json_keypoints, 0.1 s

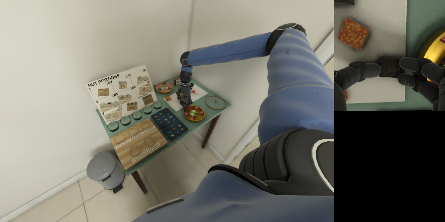R 721 -507 819, 0 0 -100, -100 -4 0, 29, tips 0 -26 159, 15 26 160, -15 26 161. Base. Camera 126 -46 1540, 59 -32 -74, -47 -88 0
{"arm": {"points": [721.8, -506.3, 939.4, 745.9, -505.7, 819.3, 696.9, -507.4, 819.5], "thumb": [0.0, -25.8, 158.8], "index": [15.2, 25.7, 160.2], "middle": [-15.2, 25.7, 160.5]}, "base": [0.0, 0.0, 0.000]}

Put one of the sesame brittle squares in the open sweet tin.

{"arm": {"points": [721.5, -506.3, 939.3, 744.4, -505.7, 819.2, 697.9, -507.4, 819.4], "thumb": [0.0, -26.8, 157.8], "index": [15.2, 24.7, 159.3], "middle": [-15.2, 23.7, 159.5]}}
